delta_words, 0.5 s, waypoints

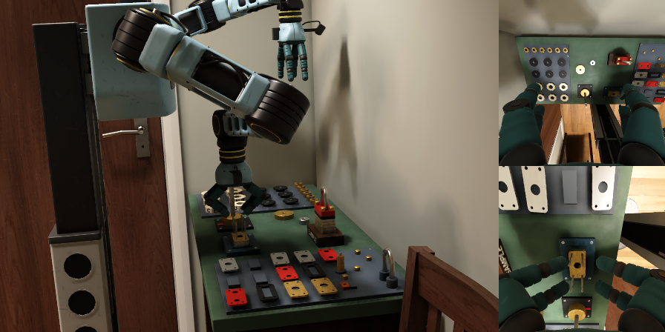R -53 417 1374, 0 100 1, -99 0 -16, 32, tips 19 -24 109, 19 24 109, -19 24 109, -19 -24 109. L 108 113 1637, 0 100 0, 14 0 -99, 112, tips 19 66 131, 19 -66 131, -19 -66 131, -19 66 131. Base. Camera 1305, -1 21 98, 100 5 0

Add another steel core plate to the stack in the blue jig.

R left 19 down 57 near 119 ccw 1 open 1t500500500i500500500m500500500r500500500 L near 2 tipaway 0
